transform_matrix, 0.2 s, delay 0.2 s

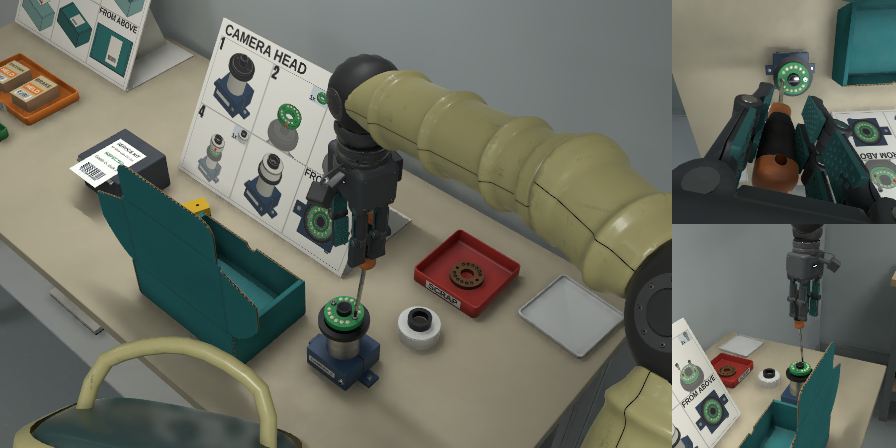R 598 179 1060, 0 2 -100, 47 88 2, 30. Camera -58 -207 1832, 60 39 -70, 54 -84 1
matrix: -0.883 0.469 0.001 0.598 0.469 0.883 0.018 0.179 0.007 0.017 -1.000 1.060; gripper: 0.030

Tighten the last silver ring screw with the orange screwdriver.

matrix: -0.267 0.964 0.003 0.599 0.964 0.267 -0.003 0.178 -0.004 0.002 -1.000 1.059; gripper: 0.023
